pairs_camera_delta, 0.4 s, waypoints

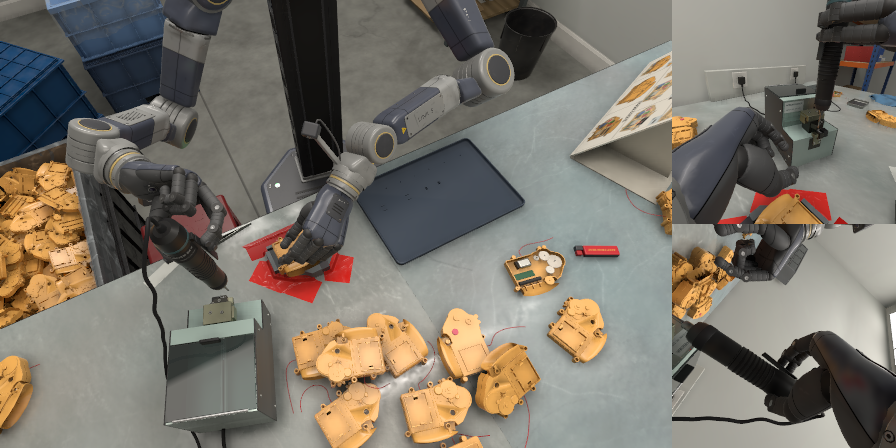R -193 28 531, 29 83 -48, 95 -30 6, 38, tips 19 21 125, 23 75 125, 6 74 125, -10 43 56, -22 42 51. L -87 46 702, -66 58 47, -2 -64 77, 12, tips 15 -28 124, 15 -66 125, 6 -43 74, -10 -41 66, -21 -39 60. Base. Camera 738, -4 -51 -86

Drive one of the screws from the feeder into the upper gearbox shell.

R: position x=+1 y=-1 z=-2 rotation rx=-0.1 ry=+0.0 rz=+0.0 grip=-15 thumb thumb_x=-3 thumb_y=+17 thumb_z=-4 index index_x=-1 index_y=-7 index_z=-1 middle middle_x=+0 middle_y=-8 middle_z=-2 ring ring_x=+0 ring_y=-1 ring_z=+0 little little_x=+0 little_y=+0 little_z=+0 | L: position x=+0 y=+0 z=+0 grip=+1 thumb thumb_x=+0 thumb_y=+0 thumb_z=+0 index index_x=+0 index_y=+0 index_z=+0 middle middle_x=+0 middle_y=+0 middle_z=+0 ring ring_x=+0 ring_y=+0 ring_z=+0 little little_x=+0 little_y=+0 little_z=+0 | base forward=+0 left=+0 turn_left=+0.0
